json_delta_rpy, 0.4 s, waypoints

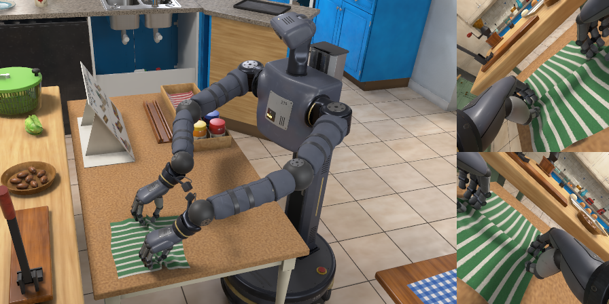R 706 48 17, 12 1 -99, 97 -23 12, 20, tips 15 29 124, 21 63 125, 4 65 125, -13 62 122, -28 64 110. L 772 216 16, 9 -9 -99, -87 48 -12, 14, tips 16 -34 124, 21 -63 126, 4 -63 125, -13 -63 122, -28 -64 109. Base. Camera 1284 1145 1035, -54 -66 -52, -79 61 5

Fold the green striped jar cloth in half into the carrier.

{"right": {"position": {"x": -1.0, "y": 0.2, "z": -2.1}, "rotation": {"roll": -0.4, "pitch": -1.7, "yaw": 0.1}, "grip": 0.00, "thumb": {"thumb_x": 2.6, "thumb_y": 21.8, "thumb_z": -6.7}, "index": {"index_x": -1.0, "index_y": -13.8, "index_z": -3.9}, "middle": {"middle_x": 0.0, "middle_y": -8.0, "middle_z": -2.0}, "ring": {"ring_x": 0.0, "ring_y": -4.3, "ring_z": 0.0}, "little": {"little_x": 0.0, "little_y": -4.2, "little_z": -0.1}}, "left": {"position": {"x": -0.3, "y": 0.4, "z": -2.1}, "rotation": {"roll": -0.2, "pitch": -0.3, "yaw": 0.0}, "grip": 0.12, "thumb": {"thumb_x": -0.2, "thumb_y": -2.9, "thumb_z": -0.7}, "index": {"index_x": 0.0, "index_y": 2.9, "index_z": -0.9}, "middle": {"middle_x": 0.0, "middle_y": 0.5, "middle_z": 0.1}, "ring": {"ring_x": 0.0, "ring_y": 4.9, "ring_z": 0.0}, "little": {"little_x": 1.0, "little_y": 4.2, "little_z": 0.0}}}
